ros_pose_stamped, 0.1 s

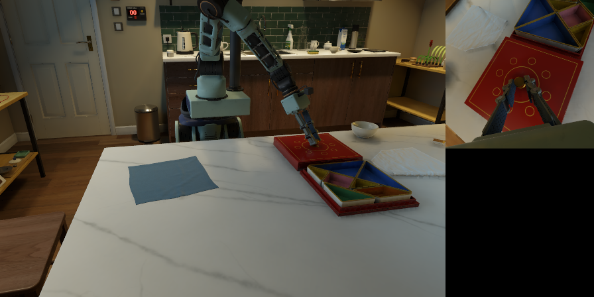R 397 329 64, 43 37 -82, 63 -77 -1, 25. Base. Camera 1358 -216 477, -90 18 -40, 20 98 0
pose: {position: {x: 0.3970, y: 0.3289, z: 0.0643}, orientation: {x: -0.899, y: -0.320, z: -0.279, w: 0.106}}
gripper: {position: 0.0250}
base: {forward: 0.0000, left: 0.0000, turn_left: 0.000}

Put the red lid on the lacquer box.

pose: {position: {x: 0.3970, y: 0.3289, z: 0.0743}, orientation: {x: -0.899, y: -0.320, z: -0.279, w: 0.106}}
gripper: {position: 0.0001}
base: {forward: -0.0001, left: 0.0000, turn_left: 0.000}
